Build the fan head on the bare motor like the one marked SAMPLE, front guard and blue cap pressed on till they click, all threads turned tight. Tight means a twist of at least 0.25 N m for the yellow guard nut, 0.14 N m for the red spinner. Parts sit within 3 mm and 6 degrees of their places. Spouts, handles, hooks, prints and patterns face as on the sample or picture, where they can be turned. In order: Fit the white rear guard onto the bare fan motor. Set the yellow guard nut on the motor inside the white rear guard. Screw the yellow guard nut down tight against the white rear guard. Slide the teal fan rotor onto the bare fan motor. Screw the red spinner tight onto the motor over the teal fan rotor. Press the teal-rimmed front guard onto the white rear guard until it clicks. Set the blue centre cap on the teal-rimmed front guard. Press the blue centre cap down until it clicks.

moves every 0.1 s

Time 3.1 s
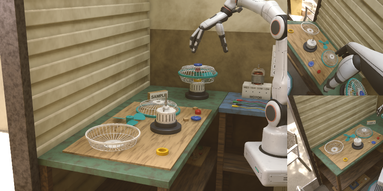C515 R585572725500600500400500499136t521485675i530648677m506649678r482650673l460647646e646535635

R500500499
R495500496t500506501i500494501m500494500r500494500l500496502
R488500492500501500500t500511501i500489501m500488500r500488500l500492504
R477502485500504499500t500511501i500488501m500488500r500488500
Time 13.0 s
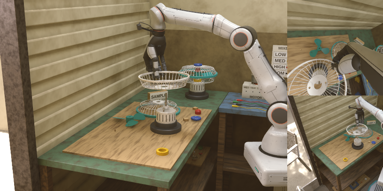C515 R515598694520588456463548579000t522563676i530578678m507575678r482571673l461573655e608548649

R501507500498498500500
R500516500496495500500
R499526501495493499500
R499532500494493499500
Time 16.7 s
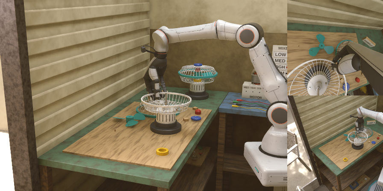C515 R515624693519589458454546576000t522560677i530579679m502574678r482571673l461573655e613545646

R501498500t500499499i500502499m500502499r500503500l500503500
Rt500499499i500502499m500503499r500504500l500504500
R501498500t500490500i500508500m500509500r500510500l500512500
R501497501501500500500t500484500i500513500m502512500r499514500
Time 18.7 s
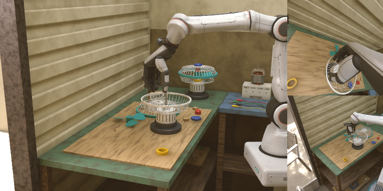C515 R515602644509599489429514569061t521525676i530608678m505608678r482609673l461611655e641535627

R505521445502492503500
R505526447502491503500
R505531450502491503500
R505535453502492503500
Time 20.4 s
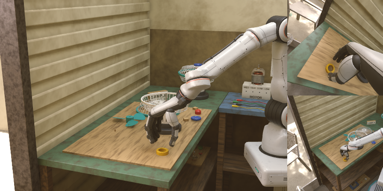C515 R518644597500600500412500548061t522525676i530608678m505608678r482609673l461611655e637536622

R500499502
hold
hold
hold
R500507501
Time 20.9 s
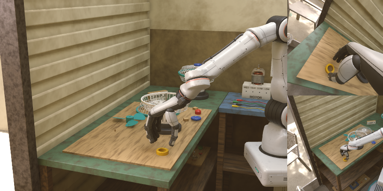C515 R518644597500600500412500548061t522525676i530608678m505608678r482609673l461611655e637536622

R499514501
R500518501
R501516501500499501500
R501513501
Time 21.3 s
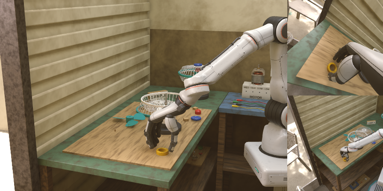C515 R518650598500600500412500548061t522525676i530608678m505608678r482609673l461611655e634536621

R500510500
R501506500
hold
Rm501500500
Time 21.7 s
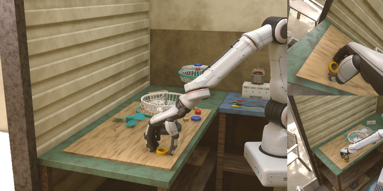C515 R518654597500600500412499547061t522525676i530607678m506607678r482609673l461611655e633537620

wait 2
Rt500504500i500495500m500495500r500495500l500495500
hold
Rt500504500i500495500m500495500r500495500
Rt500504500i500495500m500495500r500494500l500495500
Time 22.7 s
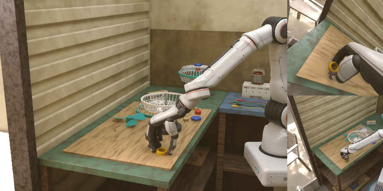C515 R518654597500600500412500547045t522531677i530597678m506597678r482597673l461601655e633537620

Rt500499500i500495500m500500499r500494500l500495500
Rt500505499i500498499m500498499l500495500
Rt501515497i500494498m500496498
Rt502525494i500490497m500493498
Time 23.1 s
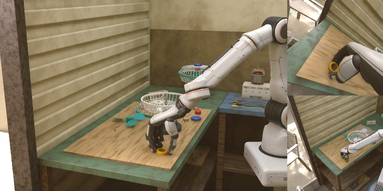C515 R518654597500600500412500547043t522532676i530595678m506596678r482591673l461595655e633537620

R500495501t502526494i499488497m500493498
R500487501i499487497m500492498r500499500l500499500
R501478501
R502470503m501491497
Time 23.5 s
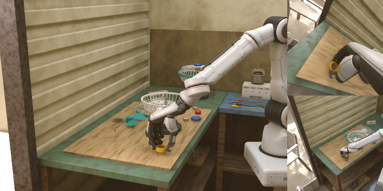C515 R518650598499600500412499547040t522534676i530596678m505597678r482590673l461594655e635536621

R502461509500498500500t501523495i500486496
R503452518500496499500
R504447528500494499500
R504449535500493500500
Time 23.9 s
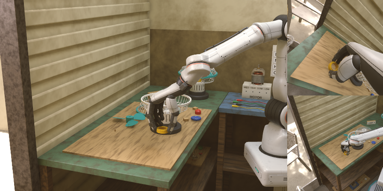C515 R519630605500600501409499542040t522534676i531595678m506597678r482590673l461593655e646535626

R505454542500493500500
R506459548500493500500
R507466553500493499500
R507473556501493500500
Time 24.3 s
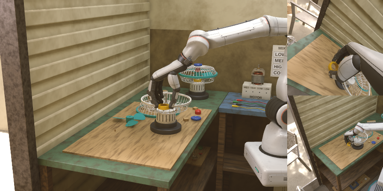C515 R521612625500600500405500532040t522534676i531595678m506597678r482590673l461593655e657535627

R507479559501493500500
R508484560501493500500
R507490560501494500500
R507496558501495500500
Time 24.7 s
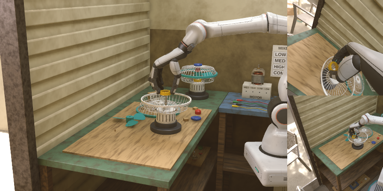C515 R524605651499600500403500523040t522534676i531595678m506597678r482590673l461593655e658536624

R506500548501496500500
R505501536
R503501520
R501500508
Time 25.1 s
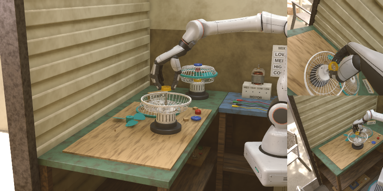C515 R526605667499600499402499519040t522534676i531595678m506597678r482590673l461593655e654535624

hold
hold
hold
R501500500501500500500
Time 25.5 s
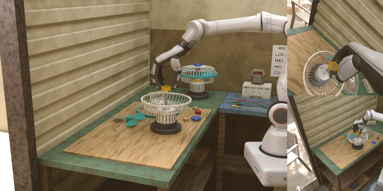C515 R526605668500600500402499519040t522534676i531595678m506597678r482590673l461593655e654535624

hold
R501504499
R500511499501500500500
R500520500
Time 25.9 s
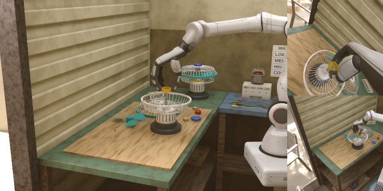C515 R526606667500600501402499519040t522534676i531595678m506597678r482590673l461593655e654535624

R501527500
R501530500
R501529500
R501525500
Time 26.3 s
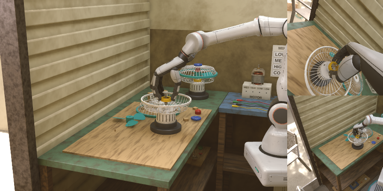C515 R526620667500600502402500519040t522534676i531595678m506597678r482590673l461593655e653535625

R500517500
R500511500501500500500
R501509500
R501507500
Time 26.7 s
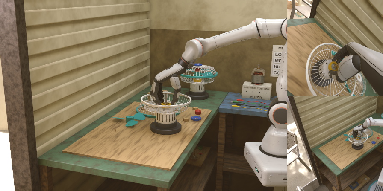C515 R526626667500600502402500519040t522534676i531595678m506597678r482590673l461593655e651535625

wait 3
Rt501512498i499493499m500495499
R501499500t500501500i500499500m500499500
Rt500499500i500501500m500501500r500501500l500501500
R500499500t500499500i500501500m500502500r500502500l500502500
Rt500498500i500502500m500502500r500503500l500503500
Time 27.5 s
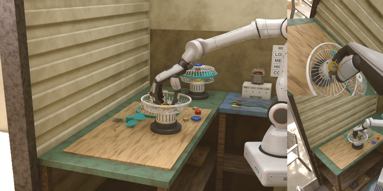C515 R526627667500600503402499519044t522532677i531597678m506598678r482591673l461594655e651535625

R500497500500500501500t500498500i500503500m500503500r500504500l500504500
R499492501500497505500t500492500i500510500m500508500r500513500l500513500
R497487501501494509500t499488500i499514500m500513500r500520500l500520500
R496486501501494510500t499483500i499517500m500516500r500521500l500522500
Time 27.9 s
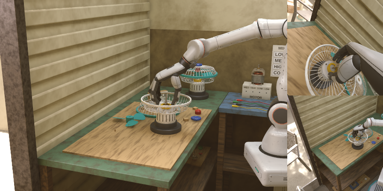C515 R525624668495600503401495516055t522527677i531603678m506604678r482599673l460603655e654535624

R496489501501494510500t500483500i499517500m500517500r500519500l501516500
R496492501501494509500t500483500i500517500m500517500r500519500l501516498
R495493501500494509500t500483500i500517500m500518500r500519500l500515496
R495494501500493508500t500483499i500518499m500518499r500519499l500515494
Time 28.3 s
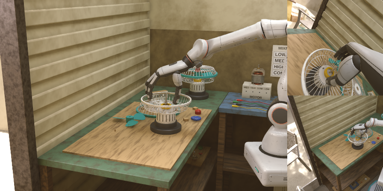C515 R522619668479598503402479505103t521504677i530628679m506628679r482629673l461630654e656535623

R495494501500493507500t500483499i500513500m500518499r500518499l499515493
R494494500499494505500t500488499i500513499m500513499
R494494499499494504500r500507500l500505498
R494496499499493504500l500502499
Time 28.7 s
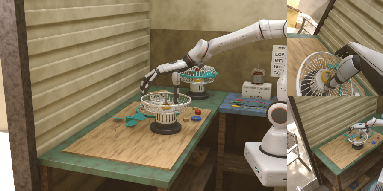C515 R519617668471596500404471496136t521486676i530646678m506647678r482647672l460645647e654535623

R494498499499493503500
R493501499499494502500
R493504498500495502500
R496504499500496501500
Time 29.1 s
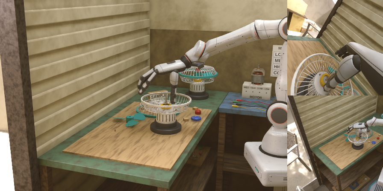C515 R515617667468595497406468487136t521486676i530647677m506647678r482648673l460646647e650535626

hold
R501499500
hold
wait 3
R501500499
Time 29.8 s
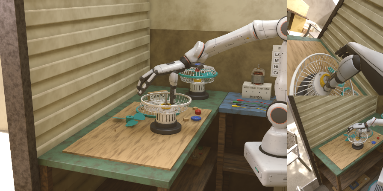C515 R515618667468595496407468485136t521486676i530647677m506647678r482648673l460646647e649535626

hold
hold
hold
R500504499
R500507499
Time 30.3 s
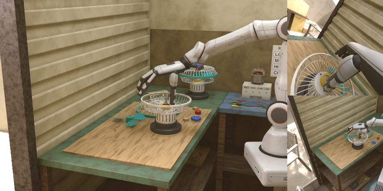C515 R515619667468595496407468485136t521485675i530647677m506647678r482648673l460646647e649535626

R500506494
R498504489t501502501
R493501483
R487500482t503506502
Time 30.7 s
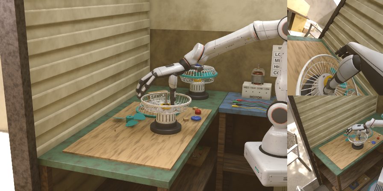C515 R514620662469595496406468485136t521480673i530647677m506647678r482648673l460646647e649535626

R480500486t503509503
R476500494t501511503
R477500505t497511503
R479499513t494508502
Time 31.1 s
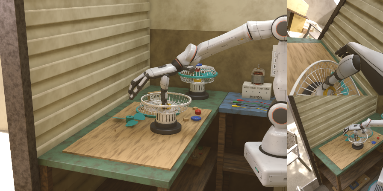C515 R504620660469595496406468486136t529490677i530647677m506647678r482648673l460646647e644535629

R486499521t491504501
R494499525t490500499
R505499525t491496498
R514500522t494493497
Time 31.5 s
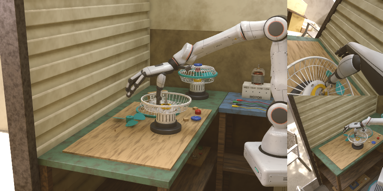C515 R502620668468595496406468486129t519496678i530647677m506647678r482648673l460646646e638536632

R521500514t497490497
R525500505t500489496
R524500495t503490497
R521499487t504492497
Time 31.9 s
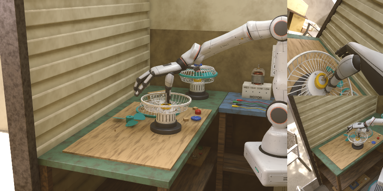C515 R512620671467594496407467485136t515484673i530647677m506647678r482647673l460646646e643535630

R514500480t504497499
R506500476t506499500
R496500477t506501501
R487499481t505501501
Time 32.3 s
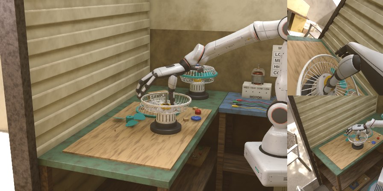C515 R513620661468595497407468485136t522479672i530647677m506647678r482647673l460646646e649535626

R480500487
R477500495
R478500504
R480499513500500501500t495504501
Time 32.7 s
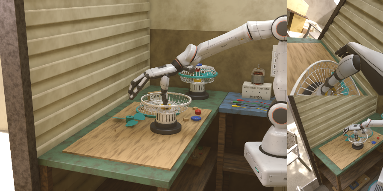C515 R504620659469595496406469486136t531479672i530647677m506647678r482647673l460646646e644535629

R486500522t491504501
R493500528t487502500
R505500529t482498499
R516501526t481492496
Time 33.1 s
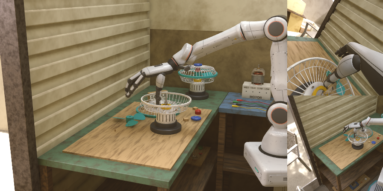C515 R502620669468595496406468487130t521496678i530647677m506647678r482648673l460646646e638536632

R524501516t487488495
R527501506
R524500495t501496499
R521500488t505499501
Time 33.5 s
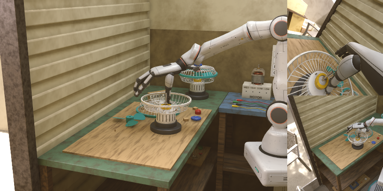C515 R512621671467594496407467486136t513483673i530647677m506647678r482647673l460646646e644535630

R515499481t508502502
R506499477t509503503
R496500477t509505503
R487500479t507507503
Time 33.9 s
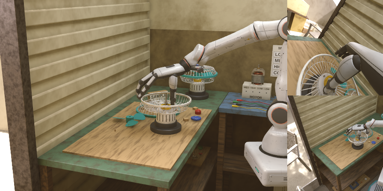C515 R514621662468595497406468486136t522480674i530647677m506647678r482647673l460646646e649535626

R480500486t505509502
R477500495t501510502
R477500505t498508502
R480499513t495505502
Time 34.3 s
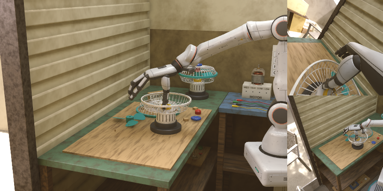C515 R504621660469595496406468486136t529490676i530647677m506647678r482647673l460646646e643535629

R487499521t493502501
R494499526t490499500
R504500525t490495498
R514500522t493492498
